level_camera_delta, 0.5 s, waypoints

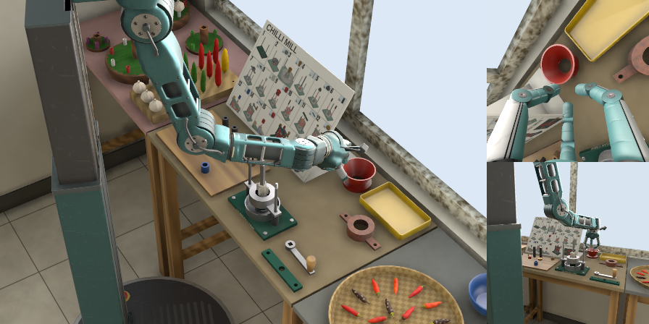R 260 1483 1576, 34 87 36, -57 50 -65, 29, tips 0 -23 153, 20 12 153, -20 11 152. Base. Camera 1590, 0 68 73, 100 0 0

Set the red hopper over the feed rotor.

R525544510505510497501t500501500i499499500m501500500
